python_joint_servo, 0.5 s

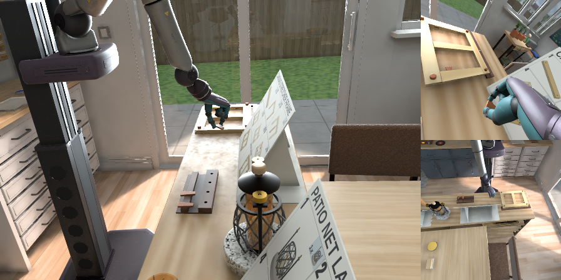R joints 31 65 15 106 -61 -20 4, 512 -44 90, -1 0 -100, 85 52 0, 6, tips 16 33 124, 15 62 126, 7 45 63, -10 43 55, -22 42 50. Torso joints 917. Base. Camera 518 -1178 552, -3 91 -42, 100 0 -7
arm.servo_j([0.542, 1.128, 0.265, 1.843, -1.065, -0.342, 0.073])
arm.gripper.move(0.006)
arm.move_thumb(0.016, 0.033, 0.124)
arm.move_index(0.015, 0.062, 0.126)
arm.move_middle(0.007, 0.045, 0.063)
arm.move_ring(-0.010, 0.043, 0.055)
arm.move_little(-0.022, 0.042, 0.050)
torso.move(0.917)
base.move(0.000, 0.000, 0.000)

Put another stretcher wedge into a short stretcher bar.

arm.servo_j([-0.144, 1.117, -0.016, 1.787, -0.010, -0.409, 0.010])
arm.gripper.move(0.000)
arm.move_thumb(0.016, 0.045, 0.120)
arm.move_index(0.018, 0.048, 0.121)
arm.move_ring(-0.010, 0.043, 0.056)
torso.move(0.916)
